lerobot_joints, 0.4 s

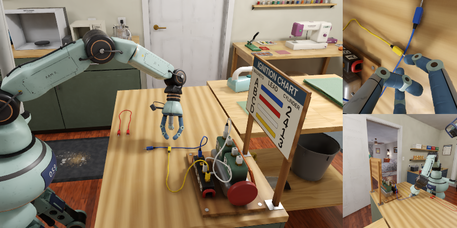R joints -18 55 65 -32 77 -43, 558 56 908, -15 -55 -82, 22 79 -57, 26, tips 0 28 103, 15 8 146, -15 9 146. Torso joints 292. Base. Camera 452 -806 1514, 11 86 -50, 99 -13 -1
{"j1.pos": -17.5, "j2.pos": 54.5, "j3.pos": 65.4, "j4.pos": -31.5, "j5.pos": 77.1, "j6.pos": -43.2, "grip.pos": 18, "thumb_x.pos": 0.0, "thumb_y.pos": 28.3, "thumb_z.pos": 102.6, "index_x.pos": 15.2, "index_y.pos": 8.2, "index_z.pos": 146.3, "middle_x.pos": -15.5, "middle_y.pos": 8.8, "middle_z.pos": 146.2, "t1.pos": 292.4, "forward.pos": 0.0, "left.pos": 0.0, "turn_left.pos": 0.0}

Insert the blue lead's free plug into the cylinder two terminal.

{"j1.pos": -15.3, "j2.pos": 56.8, "j3.pos": 59.9, "j4.pos": -24.8, "j5.pos": 83.8, "j6.pos": -34.2, "grip.pos": 18, "thumb_x.pos": 0.0, "thumb_y.pos": 28.5, "thumb_z.pos": 102.6, "index_x.pos": 15.5, "index_y.pos": 7.9, "index_z.pos": 146.0, "middle_x.pos": -15.4, "middle_y.pos": 8.8, "middle_z.pos": 146.2, "t1.pos": 292.4, "forward.pos": 0.0, "left.pos": 0.1, "turn_left.pos": 0.0}
